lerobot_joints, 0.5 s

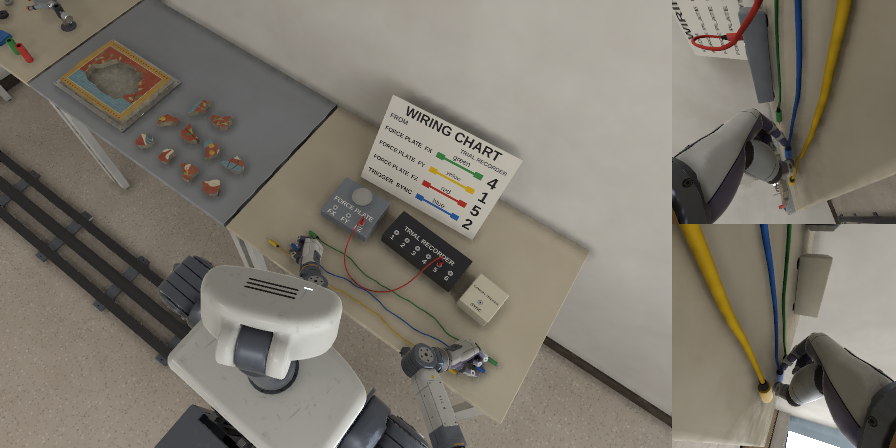R joints 6 40 -53 105 -36 -88 40, 427 -343 790, 7 -82 -57, 100 5 5, 9, tips 13 30 124, 15 64 125, 6 43 74, -10 40 66, -22 39 59. L joints 3 29 -53 105 -43 -99 37, 393 284 790, -1 82 -57, -100 -5 -5, 10, tips 13 -29 124, 15 -65 125, 6 -43 74, -10 -40 66, -21 -39 60. Torso joints 771. Base. Camera 12 -135 2087, 36 26 -90, 61 -79 2
{"right_j1.pos": 6.0, "right_j2.pos": 39.8, "right_j3.pos": -53.1, "right_j4.pos": 104.7, "right_j5.pos": -35.6, "right_j6.pos": -88.4, "right_j7.pos": 39.6, "right_grip.pos": 9, "right_thumb_x.pos": 13.0, "right_thumb_y.pos": 30.0, "right_thumb_z.pos": 124.4, "right_index_x.pos": 15.1, "right_index_y.pos": 63.7, "right_index_z.pos": 125.3, "right_middle_x.pos": 6.5, "right_middle_y.pos": 43.2, "right_middle_z.pos": 74.1, "right_ring_x.pos": -9.7, "right_ring_y.pos": 40.1, "right_ring_z.pos": 66.2, "right_little_x.pos": -21.6, "right_little_y.pos": 39.3, "right_little_z.pos": 59.4, "left_j1.pos": 3.2, "left_j2.pos": 29.3, "left_j3.pos": -53.3, "left_j4.pos": 104.6, "left_j5.pos": -43.1, "left_j6.pos": -98.5, "left_j7.pos": 37.5, "left_grip.pos": 10, "left_thumb_x.pos": 12.7, "left_thumb_y.pos": -29.1, "left_thumb_z.pos": 124.0, "left_index_x.pos": 15.3, "left_index_y.pos": -64.8, "left_index_z.pos": 125.4, "left_middle_x.pos": 6.3, "left_middle_y.pos": -43.0, "left_middle_z.pos": 73.8, "left_ring_x.pos": -9.8, "left_ring_y.pos": -40.4, "left_ring_z.pos": 66.1, "left_little_x.pos": -21.1, "left_little_y.pos": -38.8, "left_little_z.pos": 59.7, "t1.pos": 770.8, "forward.pos": 0.0, "left.pos": 0.0, "turn_left.pos": 0.0}

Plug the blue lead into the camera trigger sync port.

{"right_j1.pos": 6.0, "right_j2.pos": 39.9, "right_j3.pos": -53.0, "right_j4.pos": 104.6, "right_j5.pos": -35.5, "right_j6.pos": -88.2, "right_j7.pos": 39.7, "right_grip.pos": 0, "right_thumb_x.pos": 15.1, "right_thumb_y.pos": 40.1, "right_thumb_z.pos": 124.6, "right_index_x.pos": 16.3, "right_index_y.pos": 55.8, "right_index_z.pos": 125.6, "right_middle_x.pos": 5.6, "right_middle_y.pos": 43.1, "right_middle_z.pos": 74.2, "right_ring_x.pos": -10.2, "right_ring_y.pos": 40.1, "right_ring_z.pos": 66.0, "right_little_x.pos": -21.2, "right_little_y.pos": 38.9, "right_little_z.pos": 59.0, "left_j1.pos": 3.4, "left_j2.pos": 29.0, "left_j3.pos": -53.2, "left_j4.pos": 104.3, "left_j5.pos": -43.1, "left_j6.pos": -98.7, "left_j7.pos": 37.7, "left_grip.pos": 0, "left_thumb_x.pos": 14.6, "left_thumb_y.pos": -35.5, "left_thumb_z.pos": 124.2, "left_index_x.pos": 16.1, "left_index_y.pos": -56.1, "left_index_z.pos": 124.9, "left_middle_x.pos": 6.2, "left_middle_y.pos": -43.2, "left_middle_z.pos": 73.6, "left_ring_x.pos": -9.8, "left_ring_y.pos": -40.5, "left_ring_z.pos": 65.4, "left_little_x.pos": -21.3, "left_little_y.pos": -39.2, "left_little_z.pos": 59.3, "t1.pos": 770.3, "forward.pos": 0.0, "left.pos": 0.0, "turn_left.pos": 0.0}
